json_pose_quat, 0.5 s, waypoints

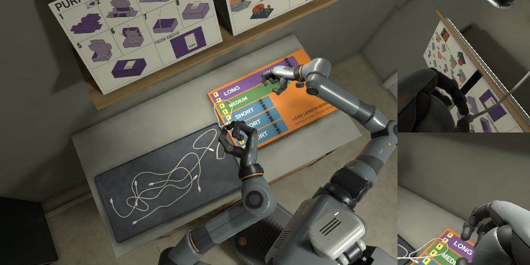R 488 -423 298, 10 49 -87, 98 -19 0, 13, tips 17 26 108, 26 67 109, 6 44 75, -13 40 67. L 470 -76 670, 100 -4 -7, 4 100 2, 0, tips 17 -35 108, 25 -55 109, 6 -45 63, -14 -43 56. Base. Camera 327 151 1508, 22 -19 -96, -78 -62 -5
{"right": {"position": [0.488, -0.423, 0.298], "rotation": [0.163, -0.745, -0.615, -0.199], "gripper": 0.013, "thumb": [0.017, 0.026, 0.108], "index": [0.026, 0.067, 0.109], "middle": [0.006, 0.044, 0.075], "ring": [-0.013, 0.040, 0.067]}, "left": {"position": [0.470, -0.076, 0.670], "rotation": [0.683, 0.019, 0.730, -0.006], "gripper": 0.000, "thumb": [0.017, -0.035, 0.108], "index": [0.025, -0.055, 0.109], "middle": [0.006, -0.045, 0.063], "ring": [-0.014, -0.043, 0.056]}, "base": [0.000, 0.000, 0.000]}

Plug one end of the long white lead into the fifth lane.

{"right": {"index": [0.025, 0.066, 0.109]}, "left": {"position": [0.454, -0.119, 0.809], "rotation": [0.742, -0.004, 0.671, 0.009], "thumb": [0.020, -0.047, 0.101], "index": [0.024, -0.044, 0.102], "middle": [0.006, -0.045, 0.064], "ring": [-0.013, -0.043, 0.056]}}
